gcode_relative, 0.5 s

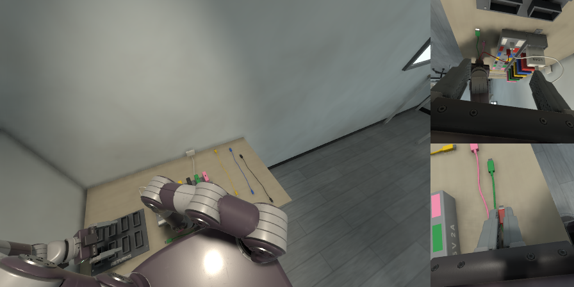R 253 -117 13, -5 -70 -71, -100 8 -1, 11. L 298 282 192, 16 -67 -73, 99 8 13, 94. Base. Camera 13 -27 910, 61 -26 -75, -39 -92 0

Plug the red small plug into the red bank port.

T1 G91 G1 X12.1 Y20.2 Z58.7 A11.0 B-1.9 C-0.3 S5.5
T2 G91 G1 X0.6 Y-0.2 Z-0.2
